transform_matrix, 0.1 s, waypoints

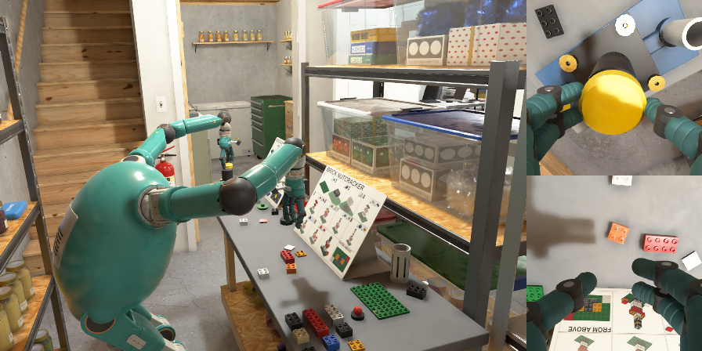R 442 -392 183, 0 1 -100, 12 99 1, 30, tips 0 -24 146, 12 23 147, -12 23 146. L 590 450 172, 0 1 -100, -73 -68 -1, 48, tips 0 33 145, 12 -33 146, -12 -33 146. Base. Camera -228 -1405 683, 47 84 -27, 87 -49 -3
right matrix: -0.992 0.123 0.002 0.442 0.123 0.992 0.013 -0.392 -0.001 0.013 -1.000 0.183; gripper: 0.030; thumb: 0.000 -0.024 0.146; index: 0.012 0.023 0.147; middle: -0.012 0.023 0.146
left matrix: 0.681 -0.733 0.002 0.590 -0.732 -0.681 0.014 0.450 -0.009 -0.011 -1.000 0.172; gripper: 0.048; thumb: 0.000 0.033 0.145; index: 0.012 -0.033 0.146; middle: -0.012 -0.033 0.146
base: 0.000 0.000 0.000

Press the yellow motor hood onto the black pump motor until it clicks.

right matrix: -0.992 0.123 0.002 0.442 0.123 0.992 0.013 -0.391 -0.001 0.013 -1.000 0.184; gripper: 0.031
left matrix: 0.678 -0.735 -0.007 0.590 -0.735 -0.678 0.007 0.451 -0.010 0.001 -1.000 0.166; gripper: 0.034; thumb: 0.000 0.000 0.132; index: 0.012 -0.006 0.139; middle: -0.012 -0.006 0.139
